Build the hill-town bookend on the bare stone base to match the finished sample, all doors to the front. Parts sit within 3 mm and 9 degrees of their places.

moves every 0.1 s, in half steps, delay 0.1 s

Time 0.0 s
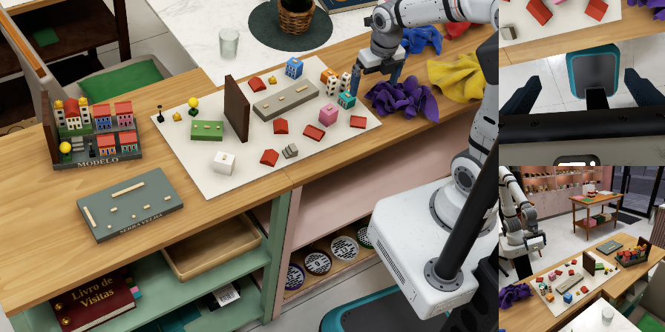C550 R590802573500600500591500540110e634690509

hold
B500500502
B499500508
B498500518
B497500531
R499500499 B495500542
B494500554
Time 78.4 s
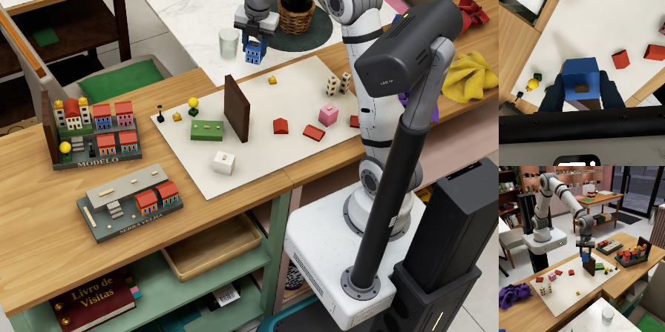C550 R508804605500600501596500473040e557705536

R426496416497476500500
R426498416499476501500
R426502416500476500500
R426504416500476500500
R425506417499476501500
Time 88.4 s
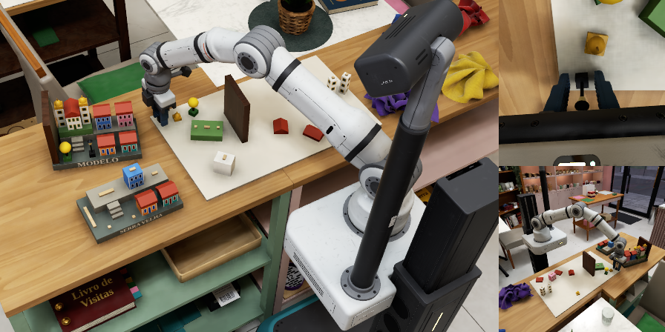C550 R447857590500600500558501419029e513750544

hold
R500500500
hold
hold
R499488496
R499468487
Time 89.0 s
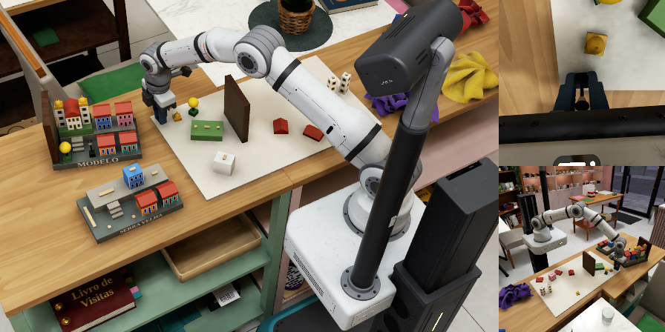C550 R447857590500600500558500419015e513750544

R498448469
R495436443
R492434421500502500500
R490438407
R491446399500504500500
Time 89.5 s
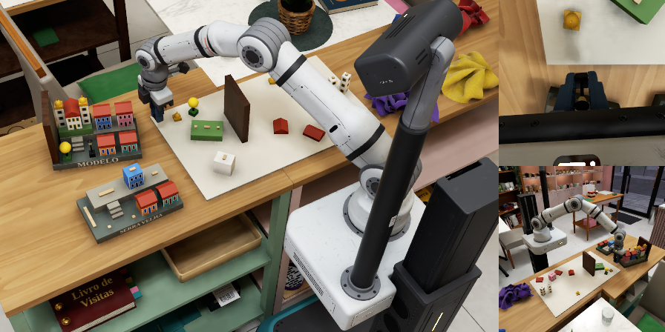C550 R446842577499600501558501418015e516735533

R491452397
R490456395
R488458394497502500500
R488462394497504500500
R490466392500504500500
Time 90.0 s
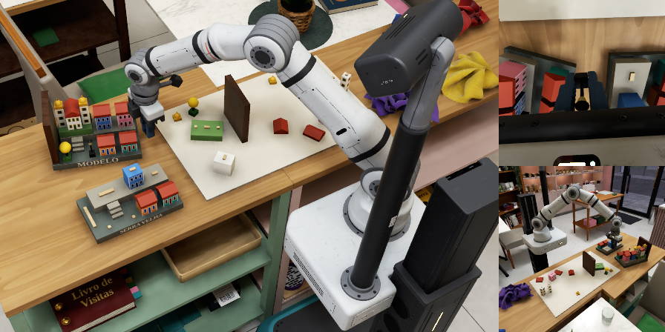C550 R443830549499600500556501417015e518723517

R488472391500504500500
R489478388
R490490390499504499500
R490508390
R488532397500502500500
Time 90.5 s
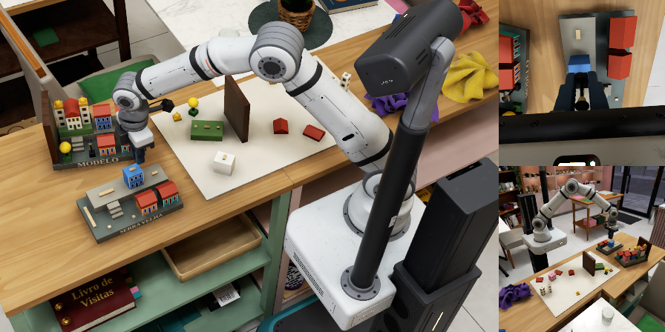C550 R440825519499600501553501415015e519719503

R490558409500502500500
R494578433
R496588459499502501500
R497578480
R500556492
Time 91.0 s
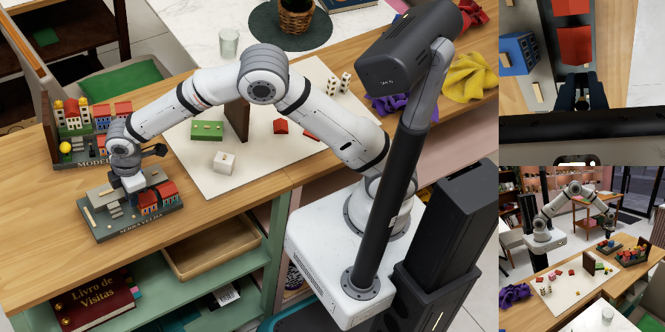C550 R438843501500600501551501414015e510727496

R500532497
R500512500
hold
hold
hold
R503508500
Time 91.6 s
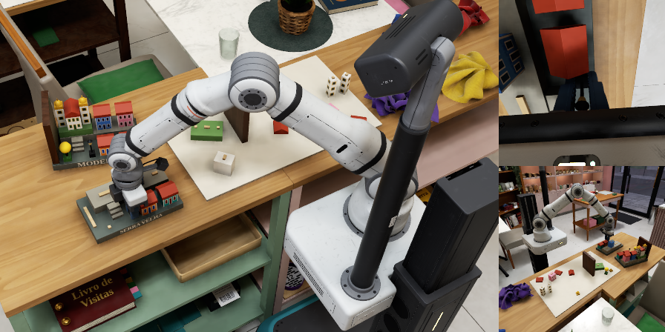C550 R438849500499600500551501414015e509729496

R503516500
R500516500
R500512500
R500510500
R500508500
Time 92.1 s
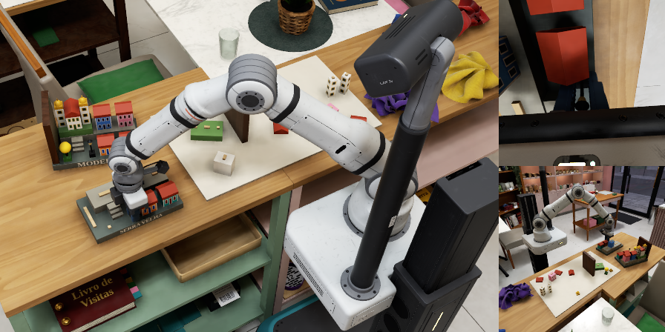C550 R438852500499600500551501414015e507731496

R500504500
hold
hold
R500502500500500500540
R500502500500500500540
R500500500500500500540
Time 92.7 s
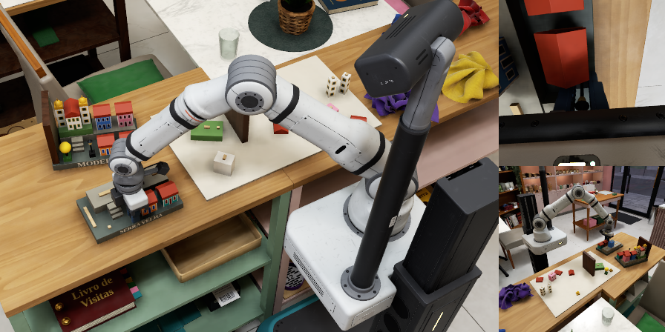C550 R438853500499600500551501414022e507731496

R500494500500500500540
R500474500500500500540
R501450501500500500536
R501422501
R506406509
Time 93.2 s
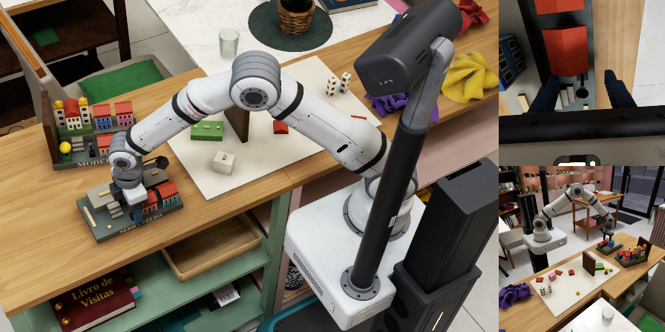C550 R438843500499600500551501414067e511726496

R515406527500506500500
R528422551499510499500
R540448575499514499500
R550472591500518500500
R554492598500520500500
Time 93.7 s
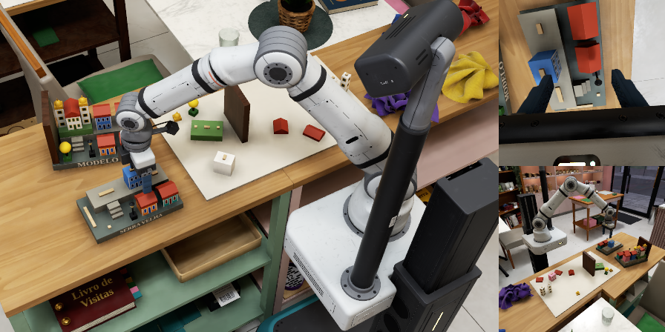C550 R446826516499600500542500409076e523714503

R555504600501520499500
R554516601501520499500
R553522600500520500500
R553526597500520500500
R554528595501520499500
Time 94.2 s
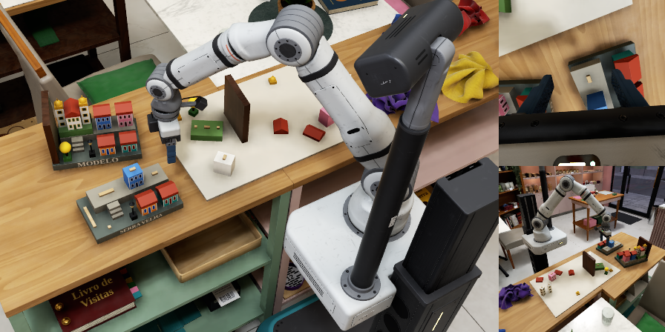C550 R461830542499600500525500403076e529713515

R553530597501518499500
R553532597501518499500
R551536595500520500500
R550536591500518500500
R546538584501516499500
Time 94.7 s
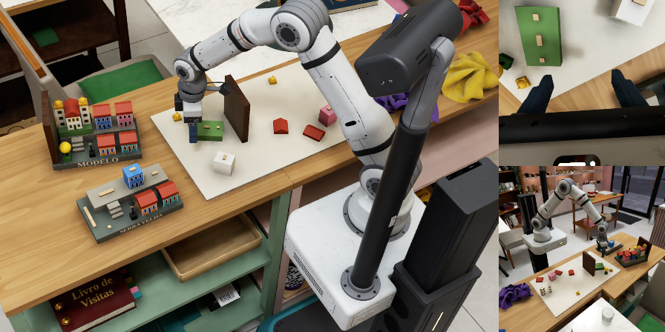C550 R475839568499600500507500400076e531716530

R540540573503514500500
R528536551503510500500
R517528528500506500500
R506516511
hold
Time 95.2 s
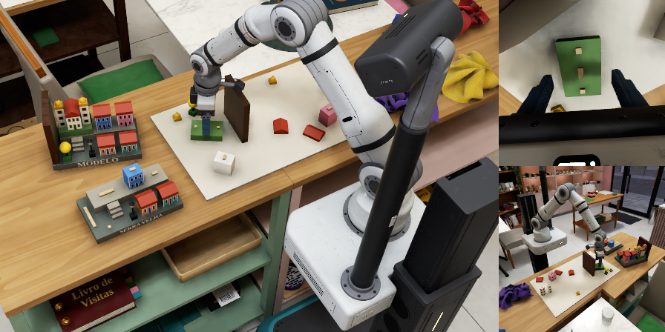C550 R481847580499600500499500400076e532722538

hold
hold
hold
R499512499
R500522497
R499532499
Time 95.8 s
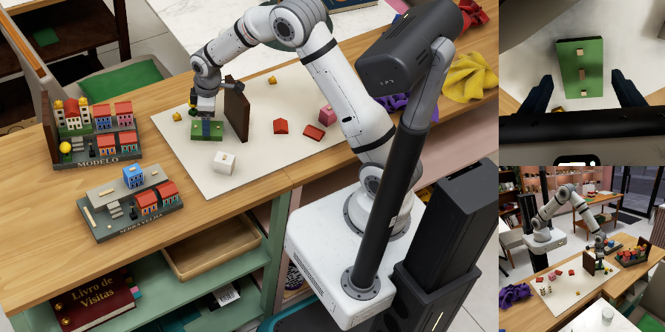C550 R481850579499600500500500400076e531723539

R500534500
R500530500
R501522499
R500510500
hold
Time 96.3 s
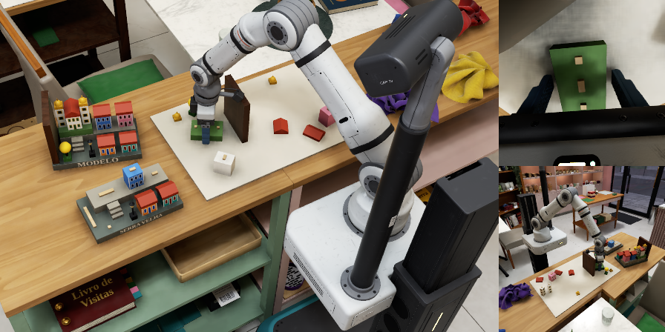C550 R481856579499600500500500400076e528727541

hold
hold
R501500499501500501460
R500500500501500501460
R500498500500500500460
R500498500500500500460
